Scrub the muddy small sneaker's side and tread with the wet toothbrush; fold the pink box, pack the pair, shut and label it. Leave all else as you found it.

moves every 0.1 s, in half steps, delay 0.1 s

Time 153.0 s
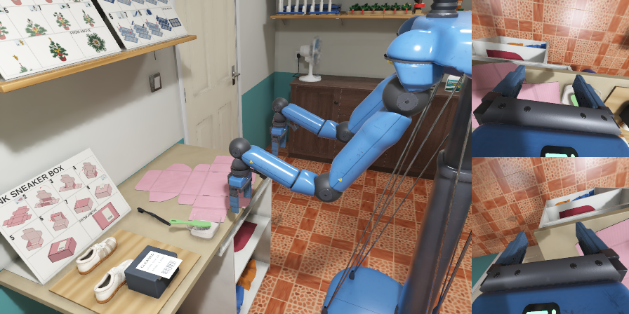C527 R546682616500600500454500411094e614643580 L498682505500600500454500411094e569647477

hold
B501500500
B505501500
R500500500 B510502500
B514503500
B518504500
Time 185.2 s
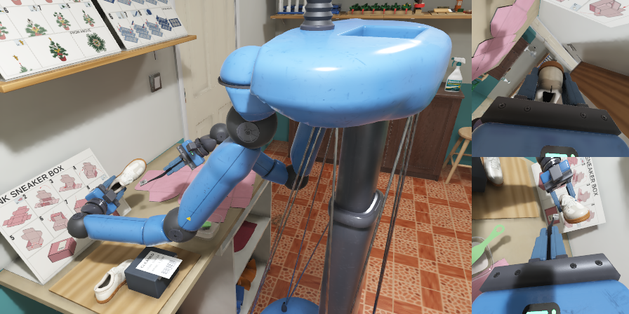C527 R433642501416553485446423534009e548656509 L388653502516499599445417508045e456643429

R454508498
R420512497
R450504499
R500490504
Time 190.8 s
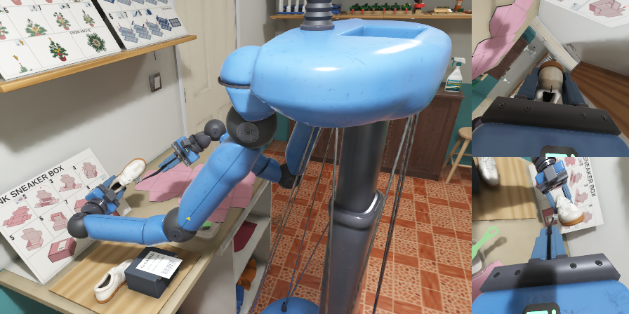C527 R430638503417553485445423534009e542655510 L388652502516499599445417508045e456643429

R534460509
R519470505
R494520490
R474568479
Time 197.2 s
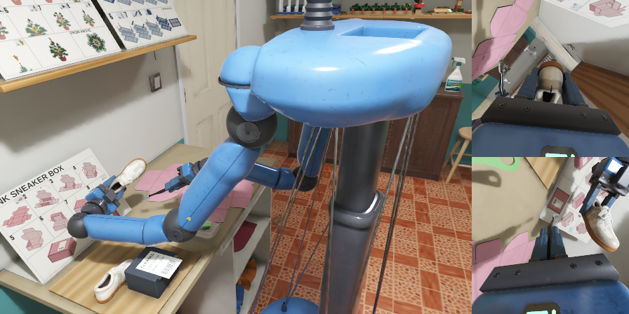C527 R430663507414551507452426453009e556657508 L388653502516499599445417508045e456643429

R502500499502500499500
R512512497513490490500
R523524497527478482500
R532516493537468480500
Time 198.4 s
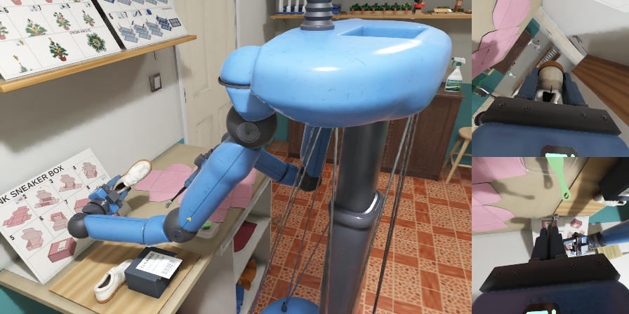C527 R451657501429570493507497400009e560658509 L394652501525497597448415511045e457643429

R551486483543440493500
R551496483540438492500
R553502482537436491500
R555510481535436490500
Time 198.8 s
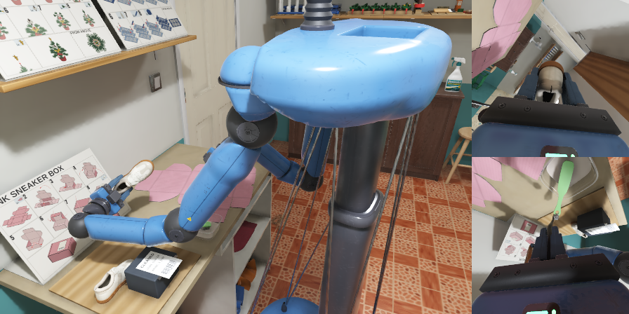C527 R462654497438577485552525418009e561658509 L395651501527497596449415512045e457643429

R555516481534436488500
R551516483528440490500
R544520486522448491500
R526548494513468495500
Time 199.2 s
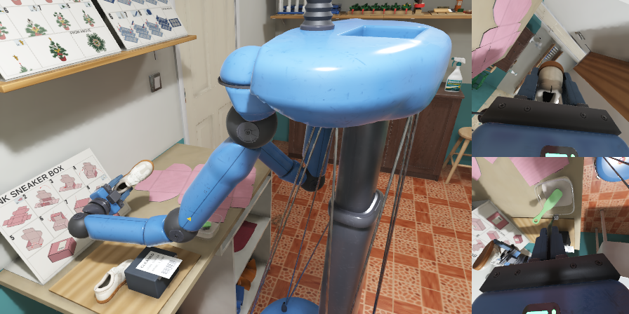C527 R474658493453586479584536458009e563658509 L395651501527497596449415512045e457643429

R507576497 L502500499
R502574499
R503556501
R501530502
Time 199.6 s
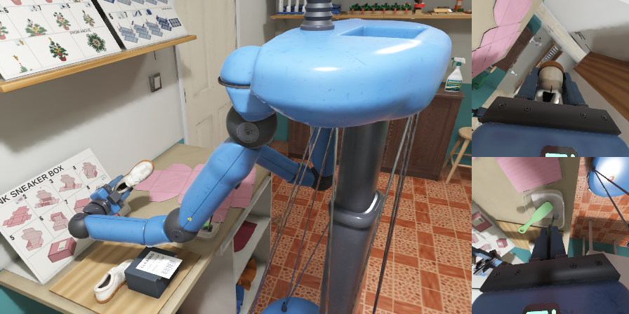C527 R476672493457587478588535468009e571658510 L395652501527497596449415512045e457644429

R500508500
hold
hold
L500498500
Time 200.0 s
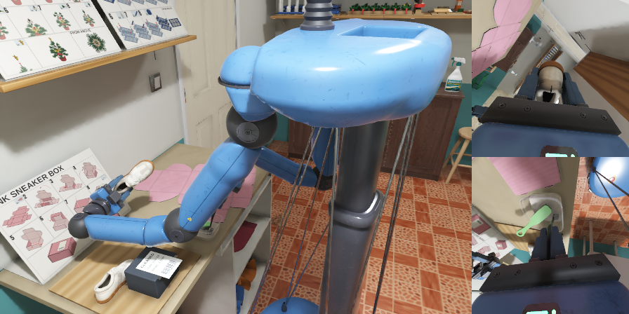C527 R476674493456587478588536467009e574657510 L395652500527497596449415512045e457644429

hold
hold
R500500500
hold
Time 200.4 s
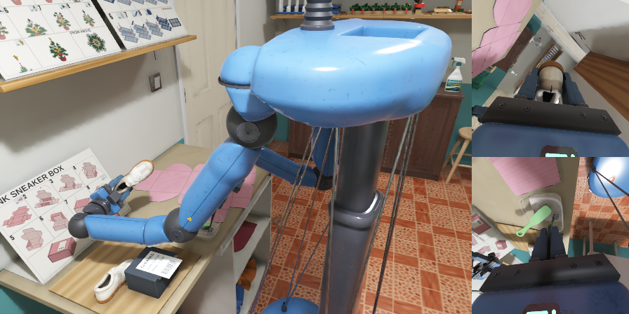C527 R476675493456587478588536467009e574657510 L395651500527497596449415512045e457643429

hold
hold
hold
hold
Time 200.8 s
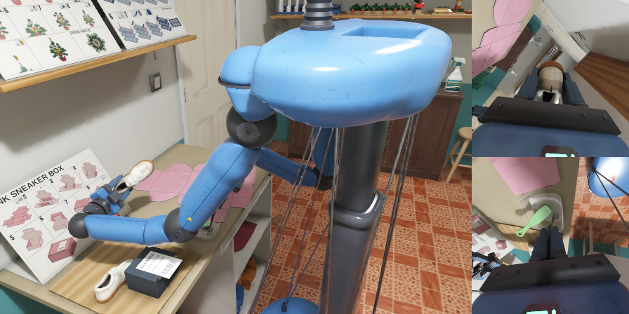C527 R476675493456587478588535467009e574657510 L395651500527497596449415512045e457643429

hold
hold
R500470500
R498438501500502500500
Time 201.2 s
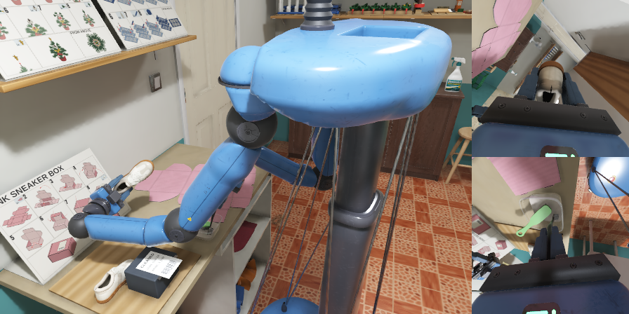C527 R476674493457587478588535467009e574657510 L395651500527497596449415512045e457643429

R483416505494510502500
R462408514489522505500
R434422528478538509500
R412442537469550513500
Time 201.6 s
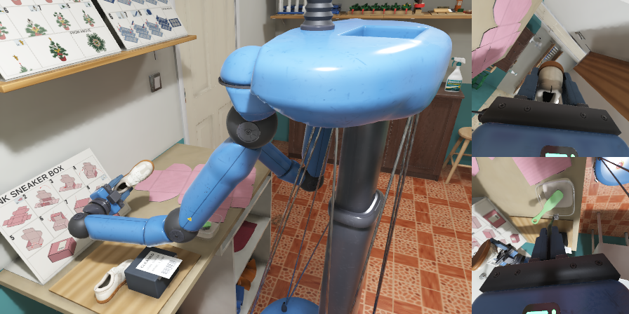C527 R470655495451584478582536454009e562658509 L395651500527497596449415512045e457643429

R400454542463554516500
R397462543461556516500
R395466544459554515500
R395466544456550514500
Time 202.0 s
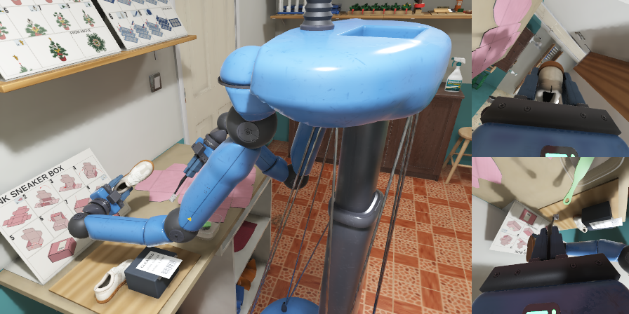C527 R448646504434572480551524417009e548656511 L395651501527497596449415512045e457643429

R396466546453548513500
R399468544453546513500
R410472540457538512500
R428476530465530510500
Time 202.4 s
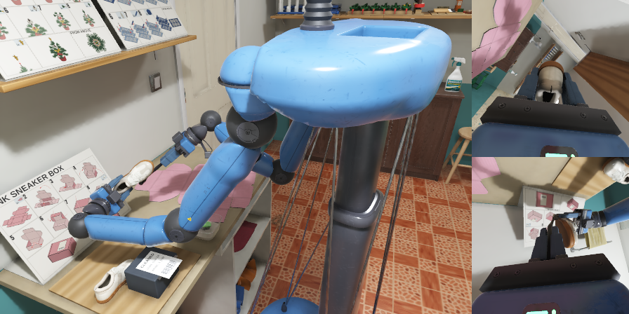C527 R425639514421559482518494402009e536653514 L395651500527497596449415512045e457644429

R460484504479518507500
R489492479
R501496471
R501498478
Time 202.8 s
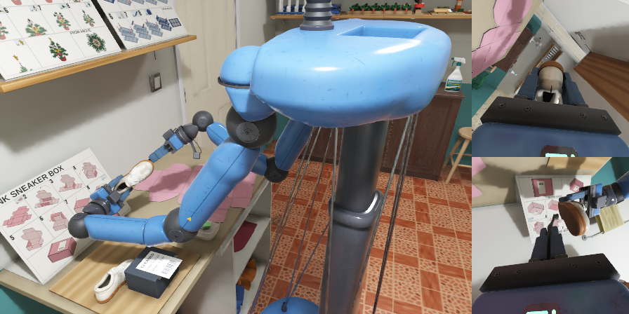C527 R417636514417554484507482402009e531650515 L395651501527497596449415512045e457643429

hold
R500500496
hold
hold
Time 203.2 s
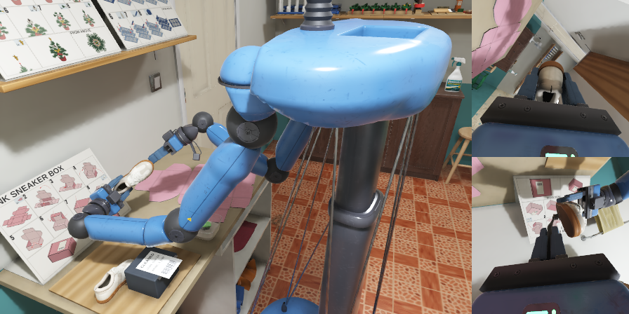C527 R417636512417554485507482402009e531651513 L395651500527497596449415512045e457643429

R531478496502502499500
R559460495504506498500
R569454499
R569456504
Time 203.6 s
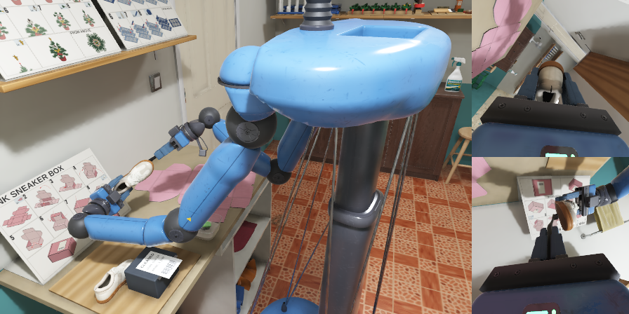C527 R425630512417554488504484401009e533651513 L395651500527496596449415512045e457643429

R564458503 L500500500500500500500
R557464502
R534480499
hold
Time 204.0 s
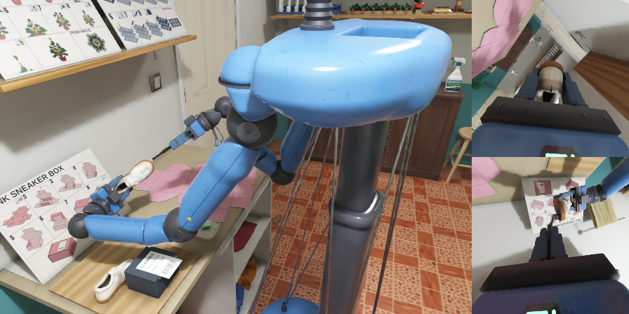C527 R439622512417554488504484401009e536653513 L395652500527496596449415512045e457643429

R502498499 L500498500
hold
hold
R500498496502502499500
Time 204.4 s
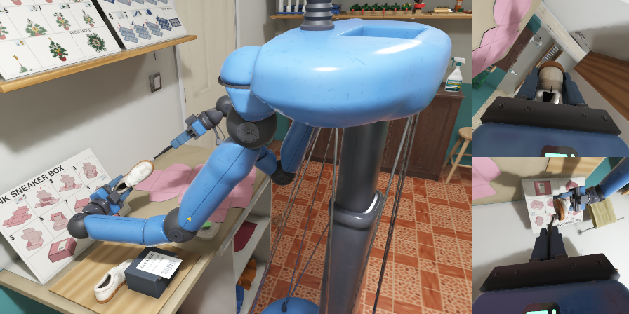C527 R439622512417555488504484401009e536653513 L395651500528496596449415512045e457643429

R501498493
hold
hold
hold
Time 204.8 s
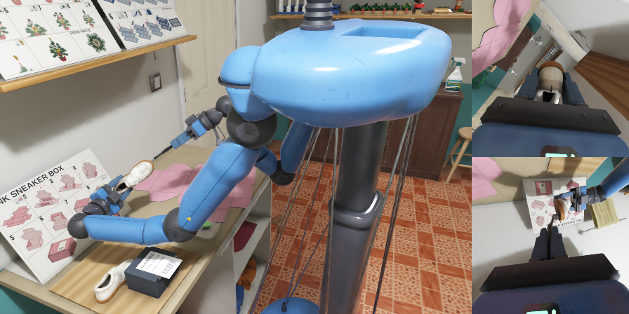C527 R439621512417555490502485401009e536653512 L395651500528496596449415511045e457643429

hold
R517490495
R529484492
R506496498
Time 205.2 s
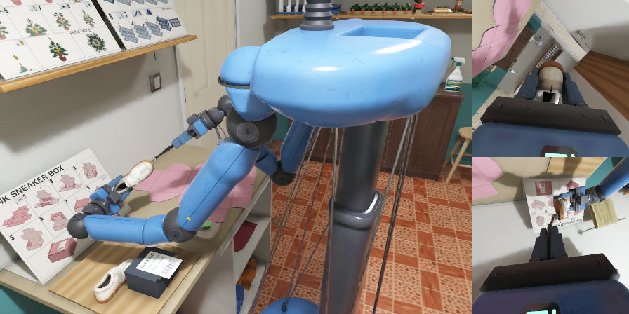C527 R442620511417555490502485401009e536653512 L395651500528496596449415511045e456643429

R474514505
R443532504498498501500
R426546501
R420552497498496501500
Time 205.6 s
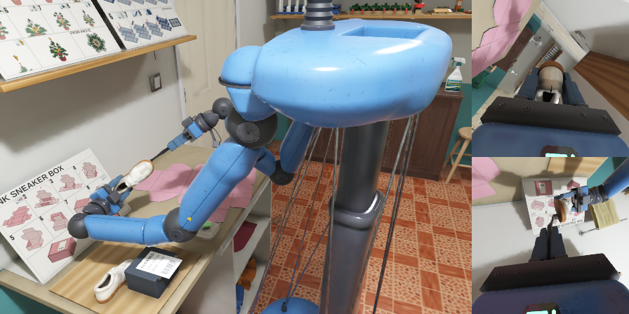C527 R434625512417555490502485401009e535652512 L395651500528496596449415511045e457643429

R420552497496494502500
R421552503494490502500
R422552507493488503500
R438544507491488504500
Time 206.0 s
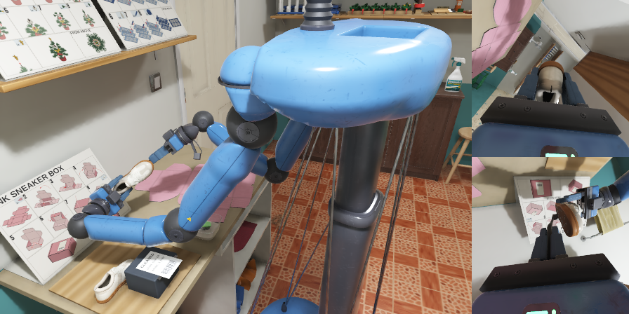C527 R416637512418554484507482402009e531650513 L395651500527496596449415511045e457643429

R460530504
R496504500
R529478497502504499500
R560458492506508498500
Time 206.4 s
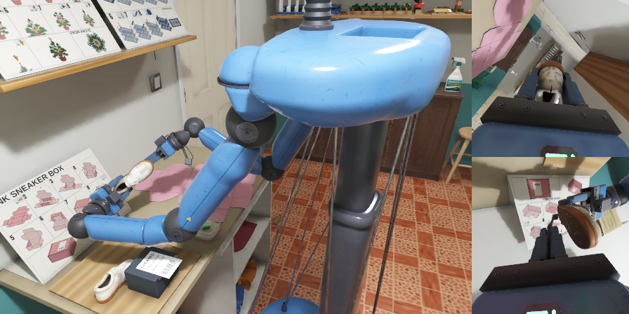C527 R410641513418553480511480403009e527649515 L395652501528496596449415512045e457643429

R576446490508510499500
R582444494506508500500
R580446499502504499500
R579450502
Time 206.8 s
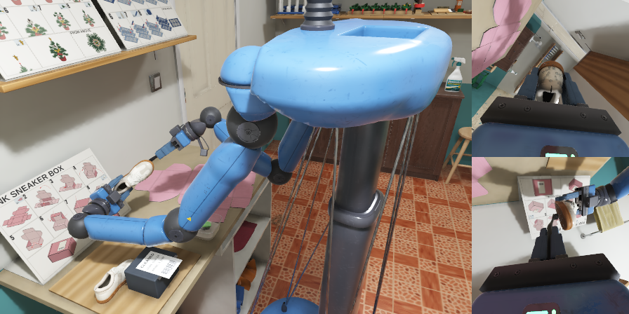C527 R427629511417554489503485401009e533652512 L395651500528496596449415511045e457643429

R576452501
R563462495
R543474493
R506496498
